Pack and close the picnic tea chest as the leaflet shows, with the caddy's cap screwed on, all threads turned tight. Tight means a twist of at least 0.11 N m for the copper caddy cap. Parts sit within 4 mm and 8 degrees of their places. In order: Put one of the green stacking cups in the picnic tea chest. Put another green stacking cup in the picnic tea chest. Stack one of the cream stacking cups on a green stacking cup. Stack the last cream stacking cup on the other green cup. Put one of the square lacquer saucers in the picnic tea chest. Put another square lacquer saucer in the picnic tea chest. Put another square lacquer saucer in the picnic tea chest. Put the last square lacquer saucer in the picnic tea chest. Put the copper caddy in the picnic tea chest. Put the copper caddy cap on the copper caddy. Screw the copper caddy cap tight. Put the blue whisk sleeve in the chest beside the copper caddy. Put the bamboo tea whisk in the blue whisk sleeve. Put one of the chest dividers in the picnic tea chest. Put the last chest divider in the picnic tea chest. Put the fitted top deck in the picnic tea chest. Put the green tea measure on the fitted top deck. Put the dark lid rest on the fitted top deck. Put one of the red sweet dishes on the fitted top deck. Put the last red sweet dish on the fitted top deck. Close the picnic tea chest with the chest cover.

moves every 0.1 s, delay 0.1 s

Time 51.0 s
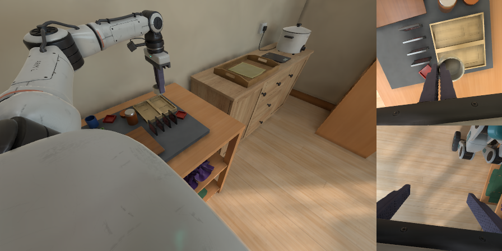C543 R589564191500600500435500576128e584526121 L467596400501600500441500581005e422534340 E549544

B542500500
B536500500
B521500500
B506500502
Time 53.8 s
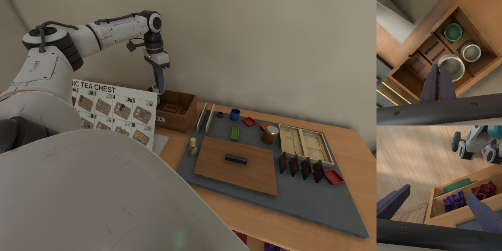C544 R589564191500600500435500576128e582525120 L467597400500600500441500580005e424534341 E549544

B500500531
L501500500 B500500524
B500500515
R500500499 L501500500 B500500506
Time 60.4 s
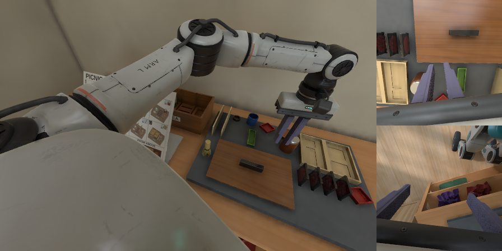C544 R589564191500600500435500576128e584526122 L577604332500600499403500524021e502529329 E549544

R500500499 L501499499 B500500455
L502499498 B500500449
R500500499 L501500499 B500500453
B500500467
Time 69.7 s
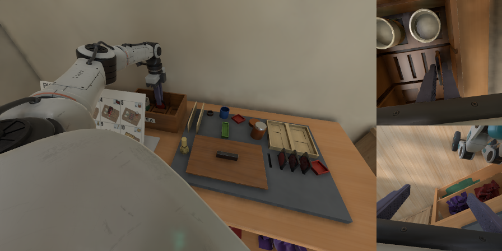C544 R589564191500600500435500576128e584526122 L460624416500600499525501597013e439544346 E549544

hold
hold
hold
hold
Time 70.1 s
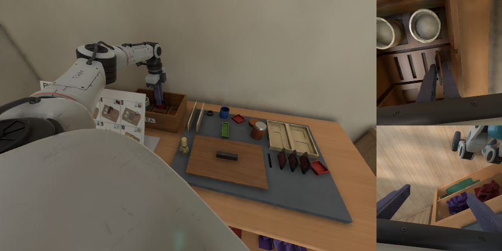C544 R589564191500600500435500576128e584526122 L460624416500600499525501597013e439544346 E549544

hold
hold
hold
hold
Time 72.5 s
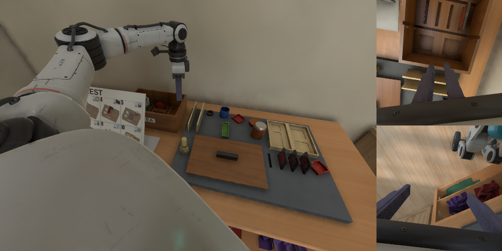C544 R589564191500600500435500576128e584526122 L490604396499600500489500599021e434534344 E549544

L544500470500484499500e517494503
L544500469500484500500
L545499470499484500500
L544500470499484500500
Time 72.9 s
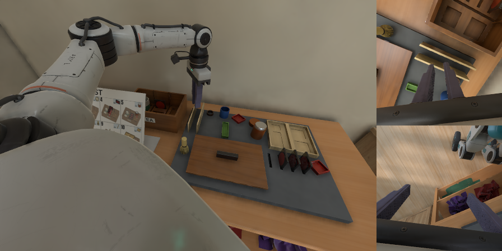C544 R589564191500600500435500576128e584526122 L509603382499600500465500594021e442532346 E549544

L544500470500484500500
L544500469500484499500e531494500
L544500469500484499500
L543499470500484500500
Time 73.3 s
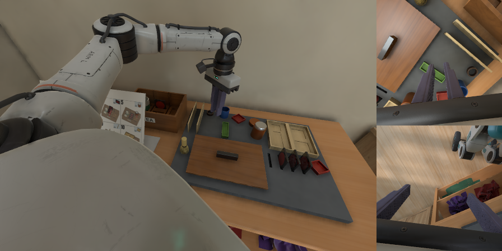C544 R589564191500600500435500576128e584526122 L529603368499600500444500583021e456530346 E549544

L544500470499484500500
L544500470499484499500e538498493
L544500470500484499500e539496490
L544499470501485500500e541496486
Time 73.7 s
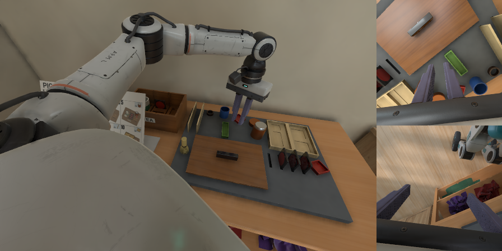C544 R589564191500600500435500576128e584526122 L548603355499600499425500566021e472529344 E549544

L544500470500485500500
L544500470500484499500
L544502470500484499500
L543505471500485500500
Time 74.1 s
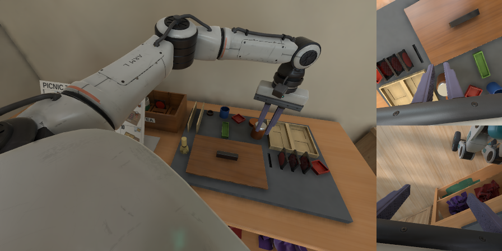C544 R589564191500600500435500576128e584526121 L567603342499600499412500547021e491529337 E549544

L540508473500486500500e539506471
L535511476501488499500
L525513483501491499500
L516514489500494499500
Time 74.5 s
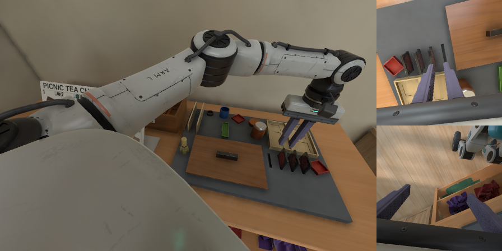C544 R589564191500600500435500576128e584526122 L584608330499600499404499528021e509532324 E549544

L508509496
L502503499
hold
L500499501500500500500
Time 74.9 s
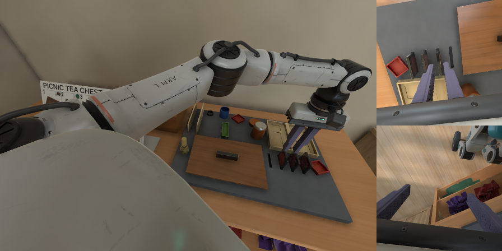C544 R589564191500600500435500576128e584526122 L587611328500600499403500524021e513535320 E549544

hold
hold
L500509500501499500500
L501518500
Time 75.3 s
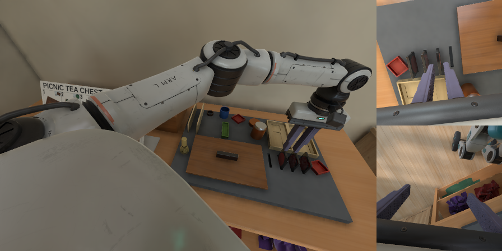C544 R589564191500600500435500576128e584526122 L587611328500600499403500524021e513535320 E549544

L501523500
L500523500
L500519500
L500514500
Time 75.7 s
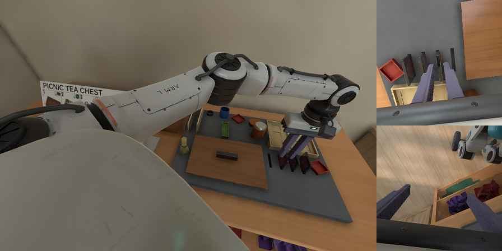C544 R589564191500600500435500576128e584526122 L587621328499600500403499523021e514540320 E549544

L500507500
hold
hold
L500500501500499499479
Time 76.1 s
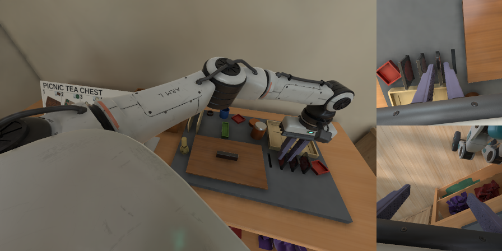C544 R589564191500600500435500576128e584526122 L587623328499600500403499523021e514543319 E549544

hold
L500499500500500500500
hold
hold
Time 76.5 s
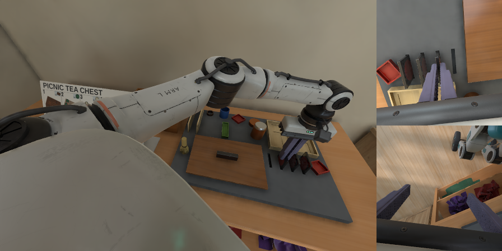C544 R589564191500600500435500576128e584526122 L587623328500600500403500523006e513542320 E549544

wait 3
L500490500
L500478500e499485501
L500466500
L498458501500501500500
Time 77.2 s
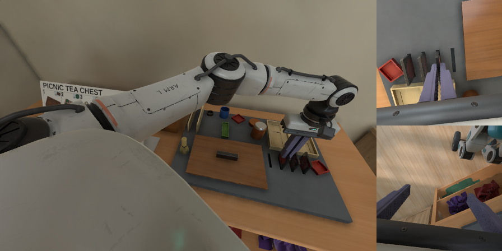C544 R589564191500600500435500576128e584526121 L587619328500600500403500523006e513539320 E549544

L491455506500503500500
L481457512500506500500
L469467519500511500500e469476524
L460479524500514501500
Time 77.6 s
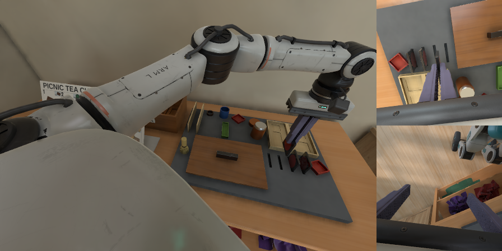C544 R589564191500600500435500576128e584526122 L583600331501600501404500528006e507529325 E549544

L455488527499516501500
L453494528499516501500
L453498528500516501500e454498522
L453500528500516501500e456497517
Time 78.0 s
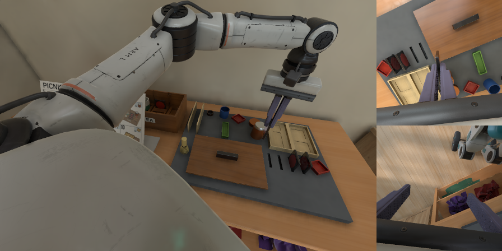C544 R589564191500600500435500576128e584526121 L564593342501600500413501549006e488524337 E549544

L454500528500516501500
L454500528500516501500
L453500528500517501500
L453500529500517500500
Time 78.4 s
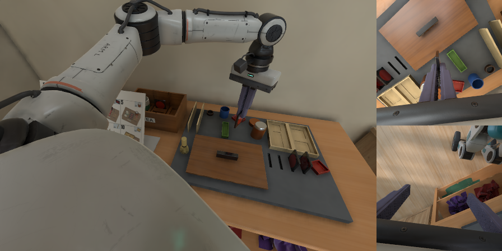C544 R589564191500600500435500576128e584526122 L543593355501600500428500569006e469524344 E549544

L454500529500516500500e459503503
L454500528500516501500
L454500528500516501500
L454500528500516501500
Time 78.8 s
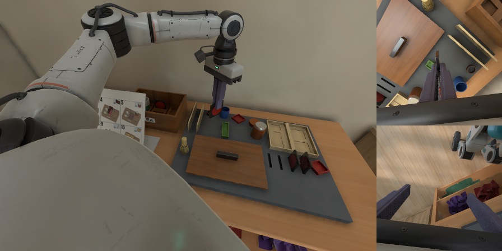C544 R589564191500600500435500576128e584526122 L523593368501600500447500585006e450527346 E549544

L453500528500517500500
L453500528501517500500
L454500529501516501500e474505494
L454500529500516501500e477503493
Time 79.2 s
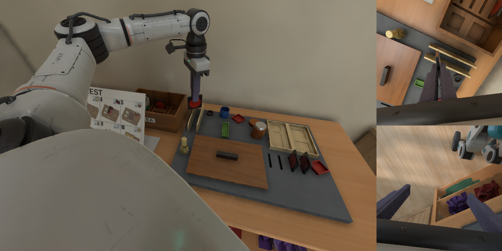C544 R589564191500600500435500576128e584526122 L502593380501600500470500596006e436531344 E549544

L454500528500517500500e480504494
L453501528501517500500e481506494
L454501528501517501500e486504495
L455502528500516501500
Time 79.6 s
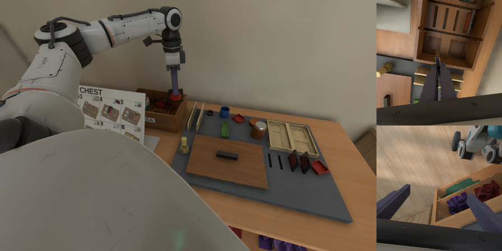C544 R589564191500600500435500576128e584526122 L482593393501600500495500600006e426532342 E549544

L458503526501515501500
L462505523501514500500
L471507518501511500500
L480508512501507501500
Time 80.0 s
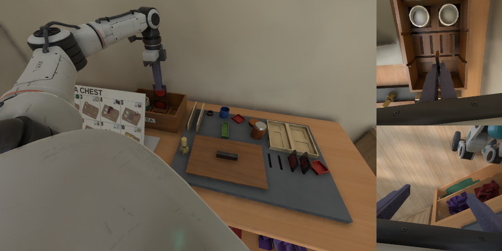C544 R589564191500600500435500576128e584526122 L463595404501600500518500598006e423534340 E549544

L490505506501504501500
L497502502
hold
L501500500
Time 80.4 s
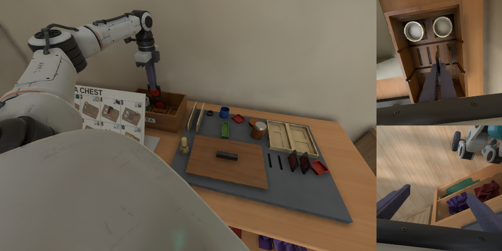C544 R589564191500600500435500576128e584526122 L457597408501600500525500597006e423535340 E549544

hold
hold
L501508500499500500500
L501518499
L501526499
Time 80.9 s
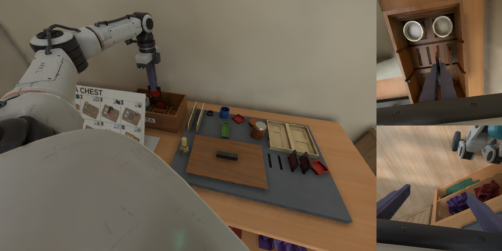C544 R589564191500600500435500576128e584526122 L458600408500600500525500597006e424535341 E549544

L500531500
L500532500500500500500
L501531500
L501525500
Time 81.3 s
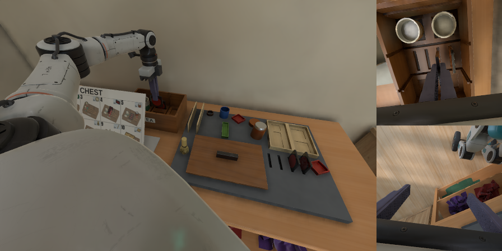C544 R589564191500600500435500576128e584526122 L458613407500600499525501597006e424538341 E549544

L500519500
L500513500
Re500500500 L500510500e503499501
L500508500
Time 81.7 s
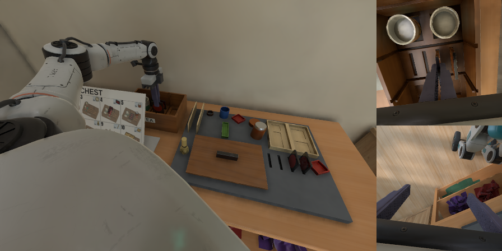C544 R589564191500600500435500576128e584526122 L458621407500600499525501597006e425541341 E549544

L500507500
L500505500
hold
hold
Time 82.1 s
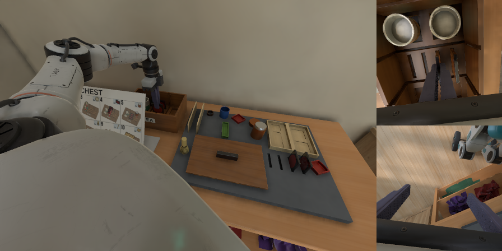C544 R589564191500600500435500576128e584526122 L458624407500600499525501597006e425540342 E549544

L501500500500500500510
L501500500500500500507
hold
hold
hold
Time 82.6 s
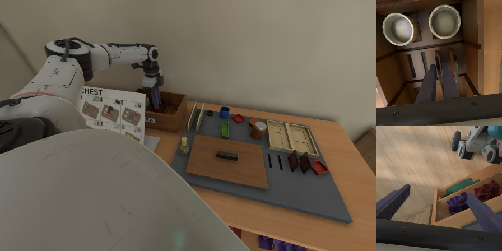C544 R589564191500600500435500576128e584526122 L458624407500600499525501597013e426540342 E549544

hold
hold
hold
hold
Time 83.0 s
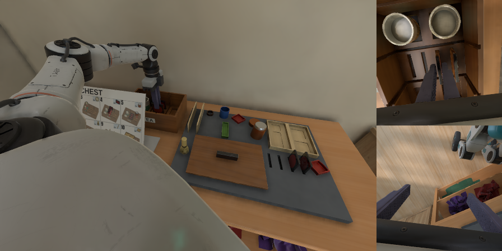C544 R589564191500600500435500576128e584526122 L458624407500600499525501597013e426540342 E549544

hold
hold
hold
L499490500
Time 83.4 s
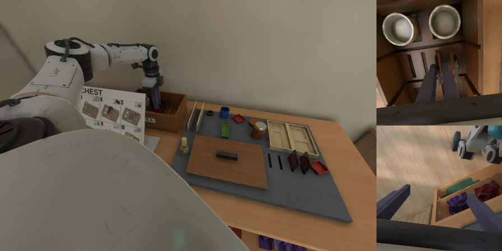C544 R589564191500600500435500576128e584526122 L458624407500600499525501597013e426540342 E549544

L500478500
L501466499
L504460497500498500508
L518468487499494500500
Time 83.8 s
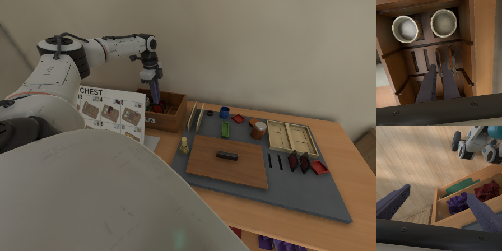C544 R589564191500600500435500576128e584526122 L458612407500600500524500597013e424539341 E549544

L535480476499489500500
L544490469500486501500
L545494468500485501500e506494502
L545497468499485500500e511492504
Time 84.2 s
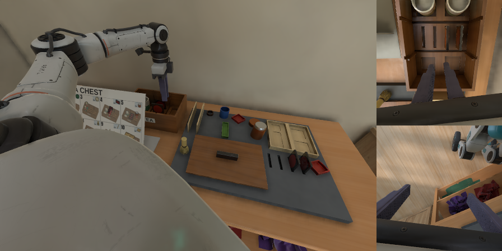C544 R589564191500600500435500576128e584526122 L473604396500600500508500600021e423537341 E549544

L545499468499485499500
L545501468499485499500
L545501468499485500500
L545500468499485500500
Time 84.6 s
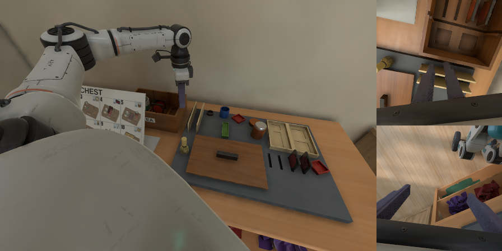C544 R589564191500600500435500576128e584526122 L493604382500600499485500599021e428534343 E549544

L545500468500485499500
L545500469500485499500e527491505
L545499469499485500500
L545499468499485500500
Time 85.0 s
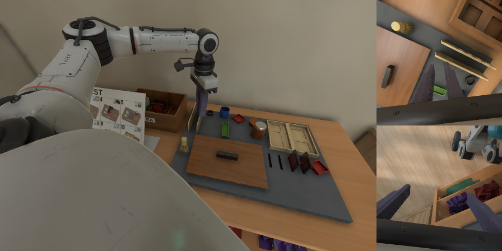C544 R589564191500600500435500576128e584526122 L513604368500600500463500593021e440531345 E549544

L545500468500485500500
L545499469500485499500
L545499469500485499500e539492497
L545499469499485499500
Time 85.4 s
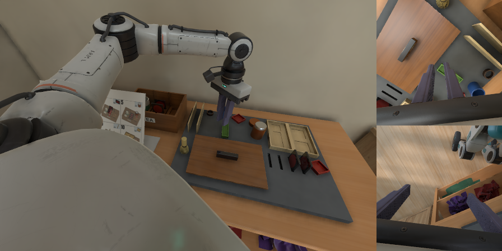C544 R589564191500600500435500576128e584526122 L533603354500600500443500582021e457529346 E549544

L545498469500485500500
L544498468500486500500
L544498468500486499500
L545497469500485499500e543496483
